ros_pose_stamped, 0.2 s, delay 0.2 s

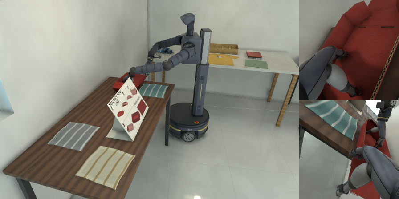R 459 82 820, 3 8 -100, 29 95 9, 96, tips 16 -12 123, 21 106 124, 4 106 125, -13 107 121, -28 105 102. L 646 319 795, 2 -2 -100, -62 79 -3, 96, tips 15 10 122, 21 -105 125, 4 -107 125, -13 -107 121, -28 -104 102. Base. Camera 375 2167 1703, 4 -87 -50, -100 -3 -1
right_pose: {position: {x: 0.4588, y: 0.0815, z: 0.8203}, orientation: {x: 0.146, y: 0.988, z: 0.044, w: 0.008}}
right_gripper: {position: 0.0960}
right_thumb: {thumb_x: 0.0155, thumb_y: -0.0122, thumb_z: 0.1230}
right_index: {index_x: 0.0214, index_y: 0.1056, index_z: 0.1239}
right_middle: {middle_x: 0.0044, middle_y: 0.1063, middle_z: 0.1254}
right_ring: {ring_x: -0.0128, ring_y: 0.1068, ring_z: 0.1214}
right_little: {little_x: -0.0277, little_y: 0.1048, little_z: 0.1020}
left_pose: {position: {x: 0.6459, y: 0.3186, z: 0.7954}, orientation: {x: -0.326, y: 0.945, z: -0.012, w: 0.008}}
left_gripper: {position: 0.0960}
left_thumb: {thumb_x: 0.0152, thumb_y: 0.0097, thumb_z: 0.1224}
left_index: {index_x: 0.0214, index_y: -0.1045, index_z: 0.1246}
left_middle: {middle_x: 0.0036, middle_y: -0.1068, middle_z: 0.1253}
left_ring: {ring_x: -0.0127, ring_y: -0.1073, ring_z: 0.1214}
left_little: {little_x: -0.0281, little_y: -0.1044, little_z: 0.1022}
base: {forward: 0.0000, left: 0.0000, turn_left: 0.000}

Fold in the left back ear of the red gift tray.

right_pose: {position: {x: 0.4959, y: 0.0905, z: 0.8194}, orientation: {x: 0.147, y: 0.988, z: 0.044, w: 0.008}}
right_gripper: {position: 0.0957}
right_thumb: {thumb_x: 0.0151, thumb_y: -0.0120, thumb_z: 0.1234}
right_middle: {middle_x: 0.0037, middle_y: 0.1067, middle_z: 0.1253}
right_ring: {ring_x: -0.0127, ring_y: 0.1063, ring_z: 0.1215}
right_little: {little_x: -0.0286, little_y: 0.1048, little_z: 0.1021}
left_pose: {position: {x: 0.6452, y: 0.3193, z: 0.7893}, orientation: {x: -0.326, y: 0.945, z: -0.014, w: 0.006}}
left_thumb: {thumb_x: 0.0173, thumb_y: 0.0070, thumb_z: 0.1235}
left_index: {index_x: 0.0214, index_y: -0.1056, index_z: 0.1245}
left_middle: {middle_x: 0.0046, middle_y: -0.1060, middle_z: 0.1252}
left_ring: {ring_x: -0.0126, ring_y: -0.1066, ring_z: 0.1215}
left_little: {little_x: -0.0282, little_y: -0.1042, little_z: 0.1029}
